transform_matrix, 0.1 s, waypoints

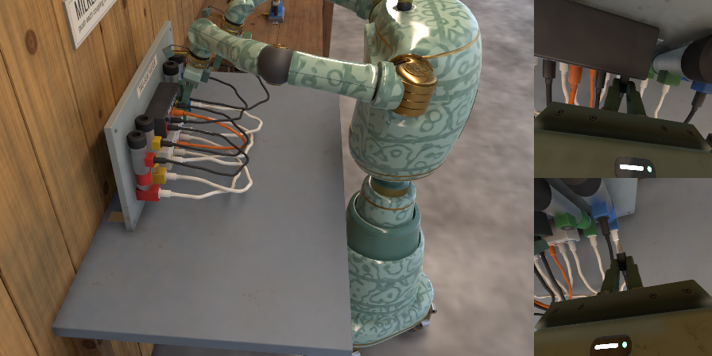R 572 -158 222, 36 0 -93, 0 -100 0, 14. L 641 11 192, 34 -1 -94, 0 -100 1, 14. Base. Camera 312 1322 983, 5 -77 -64, -100 -8 1
right matrix: 0.932 0.004 0.362 0.572 0.002 -1.000 0.005 -0.158 0.362 -0.004 -0.932 0.222; gripper: 0.014
left matrix: 0.942 -0.001 0.335 0.641 0.003 -1.000 -0.011 0.011 0.335 0.012 -0.942 0.192; gripper: 0.014
base: 0.000 0.000 0.000

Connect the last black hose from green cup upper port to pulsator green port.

right matrix: 0.935 -0.002 0.356 0.576 -0.003 -1.000 0.004 -0.159 0.356 -0.005 -0.935 0.219; gripper: 0.000
left matrix: 0.935 -0.007 0.354 0.656 -0.003 -1.000 -0.014 0.012 0.354 0.012 -0.935 0.193; gripper: 0.000
